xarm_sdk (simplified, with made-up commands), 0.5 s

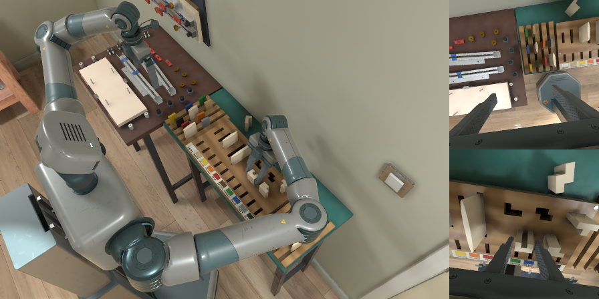R 542 -79 40, -34 0 -94, -1 -100 0, 49. L 418 413 272, 0 0 -100, 0 -100 0, 128. Base. Camera 144 -550 1200, 28 46 -84, 80 -60 -6
right.set_servo_cartesian([541.7, -79.5, 39.7, 179.9, 19.8, -0.4])
right.set_gripper_position(327)
left.set_servo_cartesian([418.0, 412.6, 272.3, 179.9, 0.1, 0.0])
left.set_gripper_position(850)
base.move(0.0, 0.0, 0.0)

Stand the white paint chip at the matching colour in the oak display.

right.set_servo_cartesian([548.7, -133.9, 92.6, 179.9, 16.3, -0.5])
left.set_servo_cartesian([417.9, 412.7, 272.2, 179.9, 0.1, 0.0])
base.move(-0.1, -0.1, 0.0)
